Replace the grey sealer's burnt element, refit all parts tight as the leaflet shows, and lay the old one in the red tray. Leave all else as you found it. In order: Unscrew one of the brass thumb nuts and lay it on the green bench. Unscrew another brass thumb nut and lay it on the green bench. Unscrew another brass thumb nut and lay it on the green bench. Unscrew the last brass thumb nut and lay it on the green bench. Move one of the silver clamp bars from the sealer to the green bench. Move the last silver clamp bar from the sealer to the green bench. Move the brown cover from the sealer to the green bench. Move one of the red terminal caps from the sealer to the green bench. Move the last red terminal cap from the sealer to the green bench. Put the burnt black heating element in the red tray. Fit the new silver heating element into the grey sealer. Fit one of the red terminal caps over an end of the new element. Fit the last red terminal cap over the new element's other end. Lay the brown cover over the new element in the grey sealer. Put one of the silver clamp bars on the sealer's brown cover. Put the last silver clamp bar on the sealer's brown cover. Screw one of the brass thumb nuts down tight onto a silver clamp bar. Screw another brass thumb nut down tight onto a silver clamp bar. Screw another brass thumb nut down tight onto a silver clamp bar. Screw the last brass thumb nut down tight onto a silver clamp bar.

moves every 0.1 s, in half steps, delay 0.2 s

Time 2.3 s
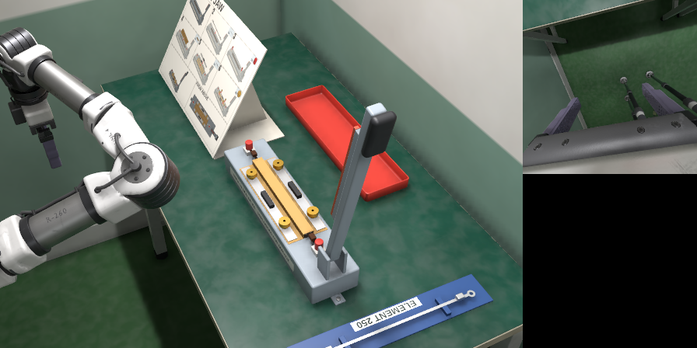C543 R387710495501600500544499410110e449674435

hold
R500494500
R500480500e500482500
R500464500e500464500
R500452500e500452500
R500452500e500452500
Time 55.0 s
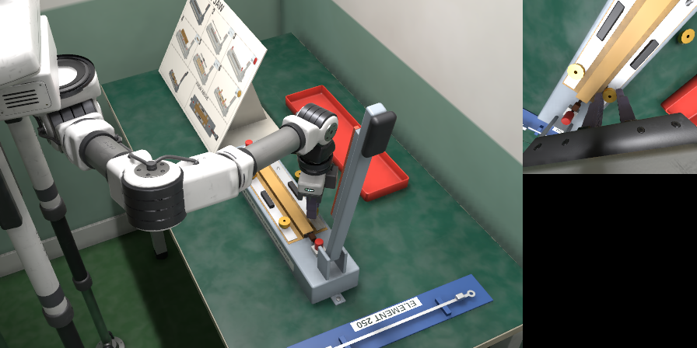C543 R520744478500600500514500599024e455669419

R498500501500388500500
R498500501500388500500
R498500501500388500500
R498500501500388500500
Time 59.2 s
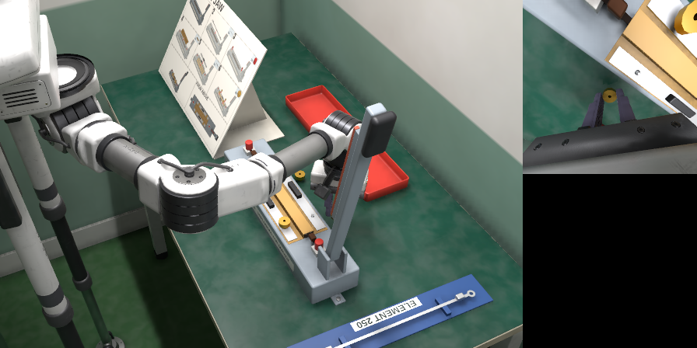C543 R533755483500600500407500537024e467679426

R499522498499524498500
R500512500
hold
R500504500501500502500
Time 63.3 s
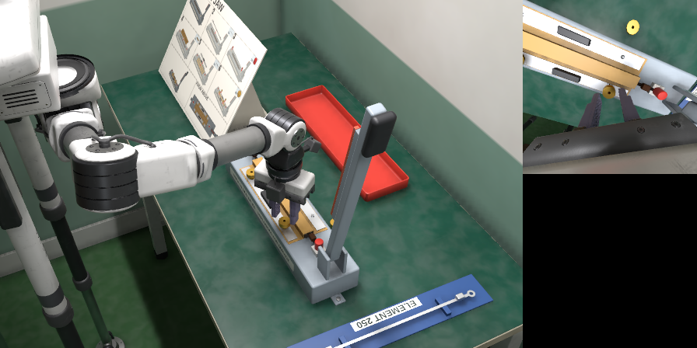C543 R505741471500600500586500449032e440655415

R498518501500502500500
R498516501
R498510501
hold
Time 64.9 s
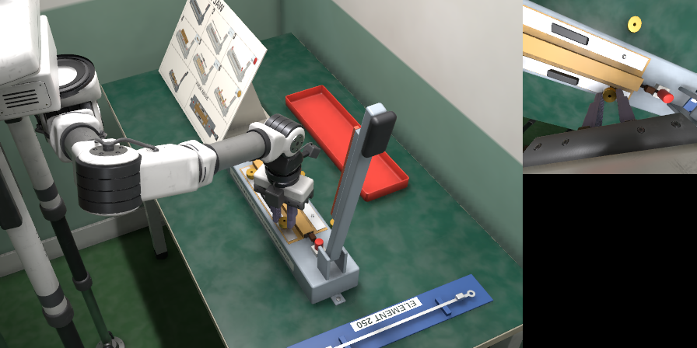C543 R504745471500600500586500449023e441656415

R498500501500380500500e499532488
R498500501500380500500
R498500501500380500500
R499500502500378500500
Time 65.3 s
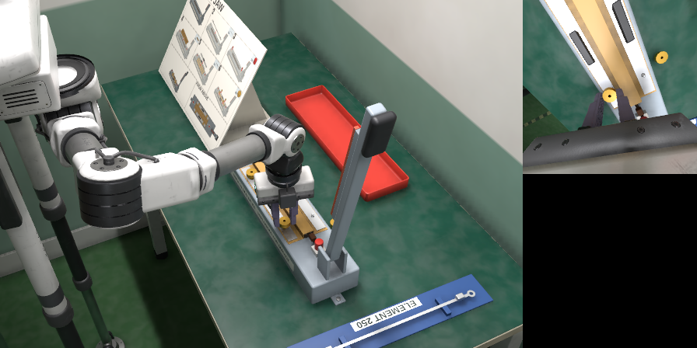C543 R504744471500600500597500526023e441661413

R498500501500378500500
R498500501500380500500
R496500501500380500500
R496500501500380500500
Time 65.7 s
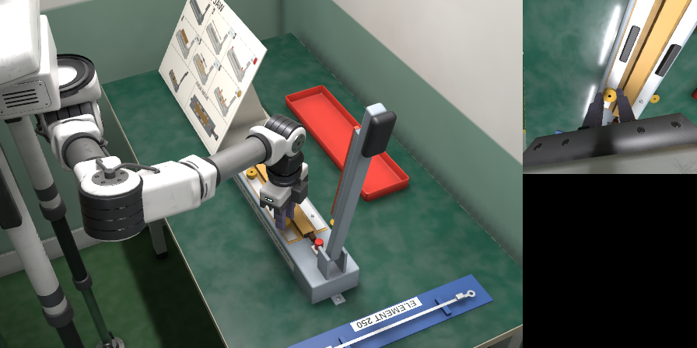C543 R505744471500600500545500589023e441665411

R496500501500380500500e498524494
R498500499500380500500
R498500499500380500500
R498500499500380500500
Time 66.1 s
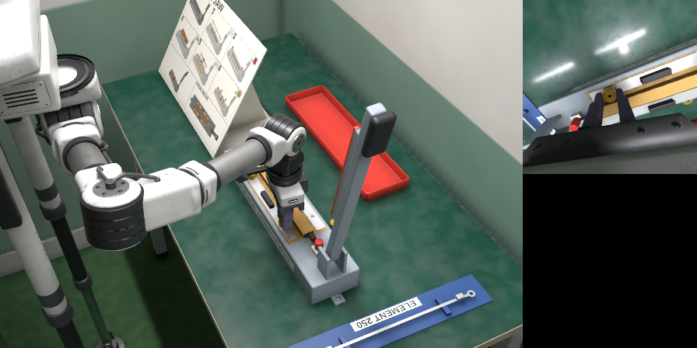C543 R505744471500600500464500593023e441669410

R498500499499380498500
R498500499499380498500
R498500499499380498500
R499500498499380498500
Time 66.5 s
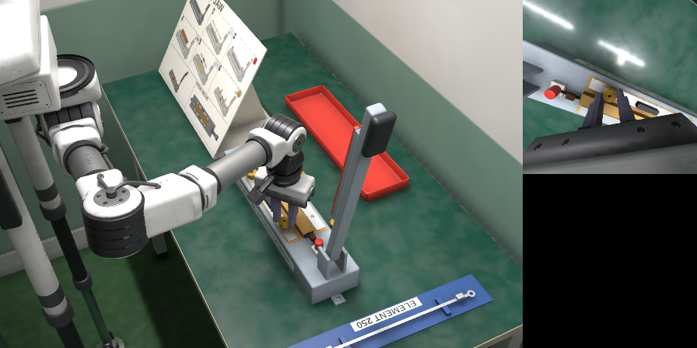C543 R505744471500600501407499536023e441673410

R499500498499380498500
R499500498499380498500
R499500498499380498500
R501500498501380498500
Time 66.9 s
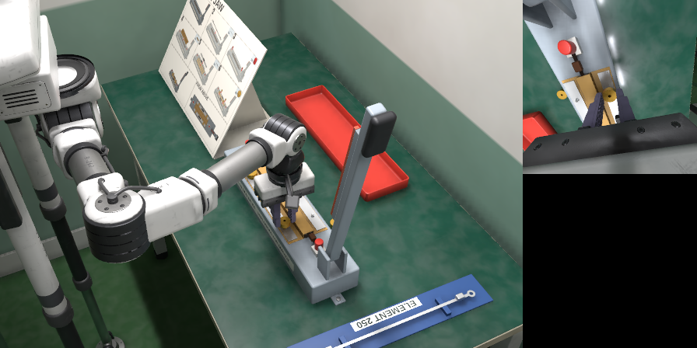C543 R504744471499600500411499454023e441675409

R502500499501380498500e499520498
R502500499501382498500
R502500499501382498500
R502500499502380499500
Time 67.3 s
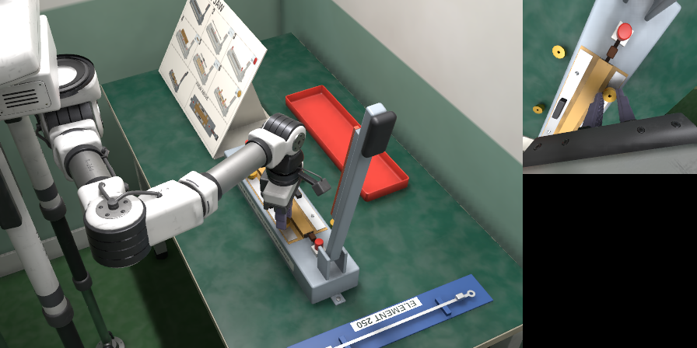C543 R504744471499600499475499403023e441677409

R502500499502386499510
R502500501502422499505
R502500501502460499500
R502500501502486499500
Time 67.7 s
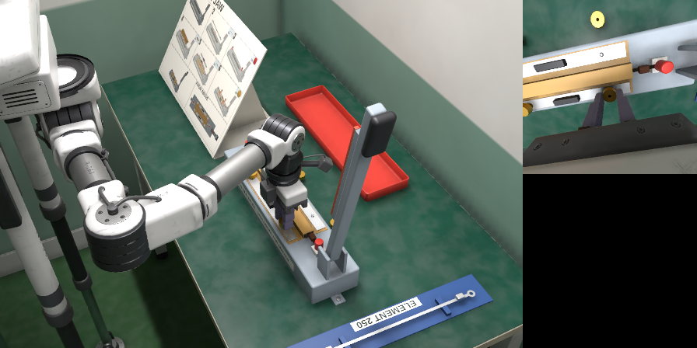C543 R504744471500600499551499414023e441679409

hold
hold
hold
hold
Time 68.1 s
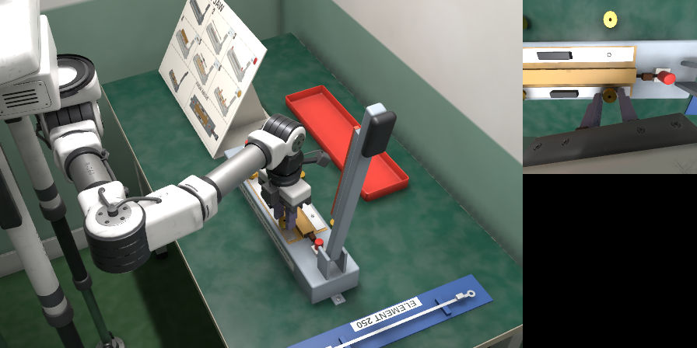C543 R505744471500600500560500420028e441680408

hold
R498502501500546500500
R498502501501592502500
R500500500501616502500
R502500499500618500500
R500500500498618501500e502496501
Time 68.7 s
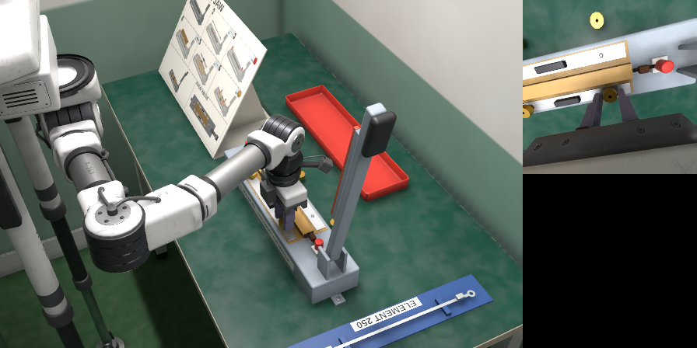C543 R504744471500600500533500406028e441679408

R500500500500618500500
R500500500500618500500
R499500498500620500500
R500500500500618500500
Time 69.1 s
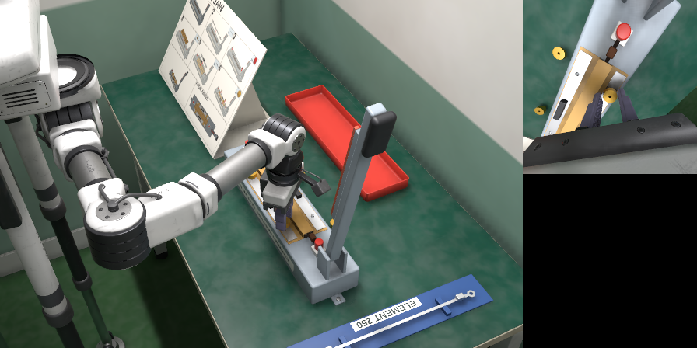C543 R505744471500600500453500412028e441678409

R500500500500618500500
R500500500500618500500
R500500500500620500500
R500500500502618499500
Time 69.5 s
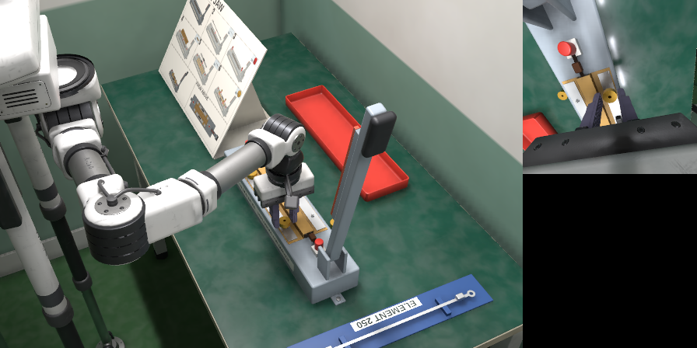C543 R504745471500600500403500475028e441675409

R500500500502618499500
R500498500500618500500
R500498500500618500500
R500500500500618500500
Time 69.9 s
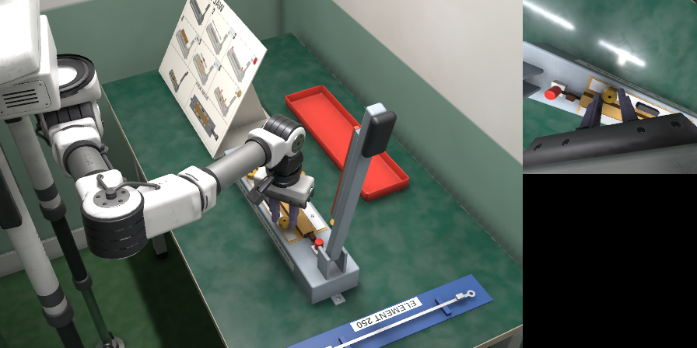C543 R504745471500600500416500554028e441672409

R499500498501620502500
R500500500501620502500e504488505
R500500500500618500500
R500500500500618500500
